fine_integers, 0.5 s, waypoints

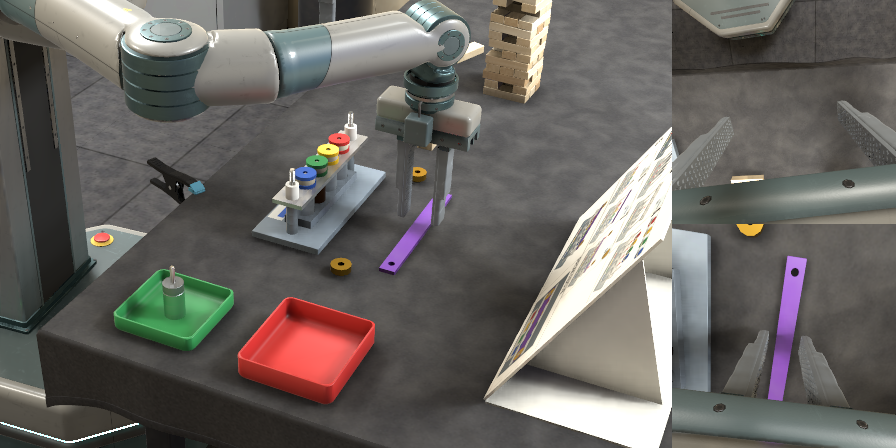R 705 -225 31, 0 0 -100, 100 -10 0, 38. L 455 147 151, 0 0 -100, 0 100 0, 128. Camera 1017 -1491 843, -27 79 -54, 94 34 2
70536,-22492,3093,-23244,-21121,18,3796,45522,14721,15078,12,-31390,-21,12800

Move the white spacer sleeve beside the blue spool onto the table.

63750,-26379,10321,-23269,-21161,23,3796,45498,14684,15099,10,-31403,-20,12800
